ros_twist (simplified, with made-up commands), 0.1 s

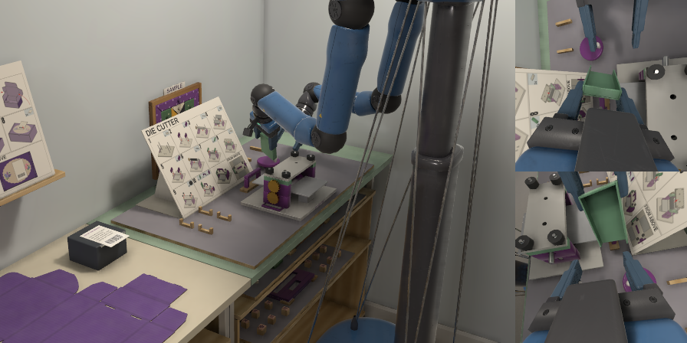R 454 -150 134, 8 75 -66, 100 -4 8, 76. L 472 -46 179, 22 -48 -85, -91 20 -35, 59. Base. Camera -624 1846 1001, 47 -79 -39, -86 -52 1

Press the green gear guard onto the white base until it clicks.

right_twist: {linear: {x: -0.004, y: 0.013, z: -0.020}, angular: {x: -0.14, y: 0.19, z: 0.10}}
right_gripper: {position: 0.076}
left_twist: {linear: {x: -0.039, y: 0.259, z: 0.058}, angular: {x: 0.66, y: -0.18, z: 0.16}}
left_gripper: {position: 0.049}
cmd_vel: {linear: {x: 0.000, y: 0.000}, angular: {z: 0.00}}
